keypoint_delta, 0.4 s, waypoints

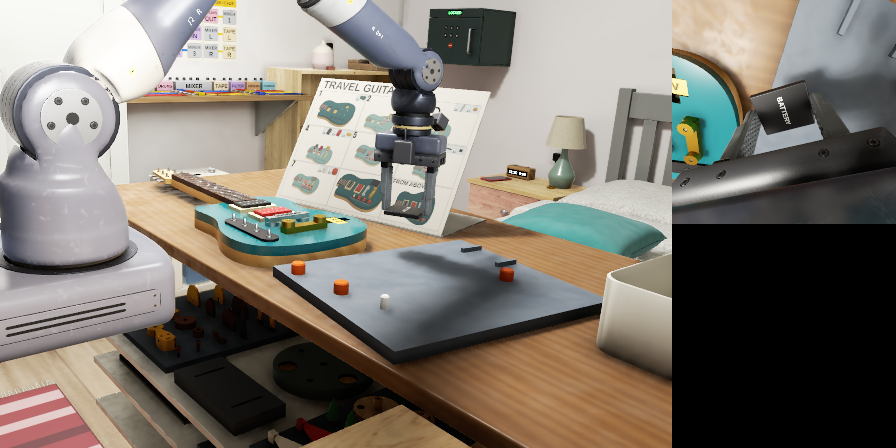R 131 254 1079, 0 100 0, 92 0 -40, 61. Base. Camera 354, 1 26 97, 100 -4 0

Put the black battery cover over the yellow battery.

R437501561499499454497500545
